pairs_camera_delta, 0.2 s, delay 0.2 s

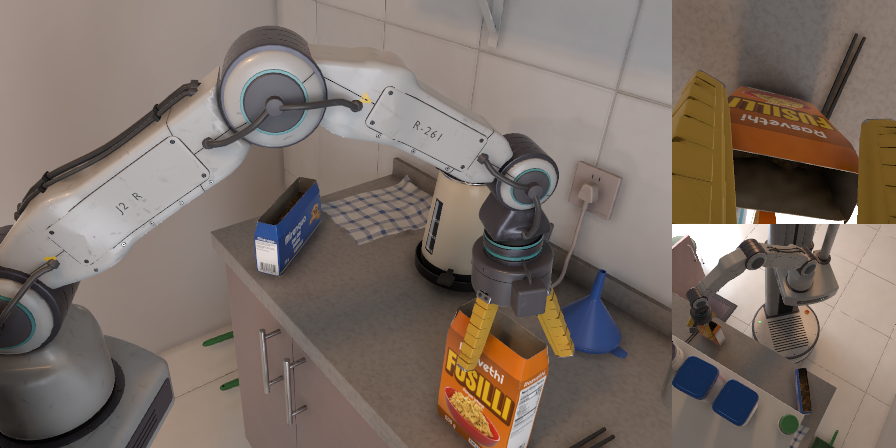R 215 151 716, 11 84 53, 90 14 -41, 101. Camera 662, 1 -85 -52

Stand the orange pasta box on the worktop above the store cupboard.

position x=-1 y=+0 z=+0 rotation rx=+0.1 ry=+0.0 rz=+0.0 grip=-43
